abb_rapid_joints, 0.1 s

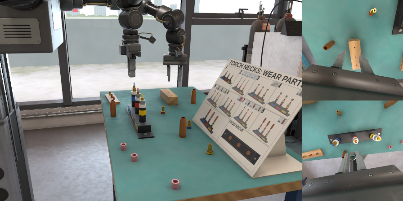R joints 102 -3 -106 110 -71 5 17, 398 9 206, 0 -1 -100, 11 -99 1, 20. L joints 93 10 -120 60 -64 17 34, 640 180 132, 1 0 -100, -94 33 -1, 42. Torso joints 834. Base. Camera 240 -972 414, 23 92 -31, 97 -24 1
T_ROB_R: MoveAbsJ [101.5,-3.4,-106.0,110.0,-70.8,5.2,16.6], vmax, fine, tool0;
T_ROB_R: g_MoveTo 19.8;
T_ROB_L: MoveAbsJ [92.6,10.0,-120.4,60.0,-64.3,16.6,33.7], vmax, fine, tool0;
T_ROB_L: g_MoveTo 41.6;
Set_torso [833.9];
Set_base [0.0,0.0,0.0];

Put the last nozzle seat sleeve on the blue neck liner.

T_ROB_R: MoveAbsJ [101.4,-10.4,-107.0,98.3,-69.7,8.1,12.4], vmax, fine, tool0;
T_ROB_R: g_MoveTo 15.6;
T_ROB_L: MoveAbsJ [92.8,10.0,-120.4,60.0,-64.4,16.6,33.8], vmax, fine, tool0;
Set_torso [832.9];
